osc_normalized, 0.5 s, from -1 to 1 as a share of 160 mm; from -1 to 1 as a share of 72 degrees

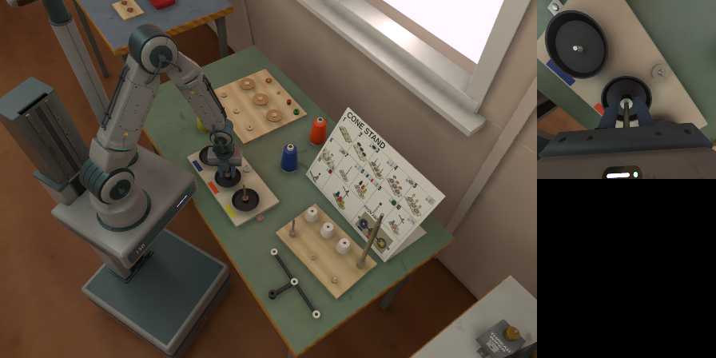R 212 327 54, -1 1 -100, 86 51 0, 30. Base. Camera 787 -326 1236, -30 49 -82, 85 52 0

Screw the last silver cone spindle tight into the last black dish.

[0.003, -0.004, 0.000, 0.002, -0.007, 0.562, 0.45, 0.000, 0.000, 0.000]
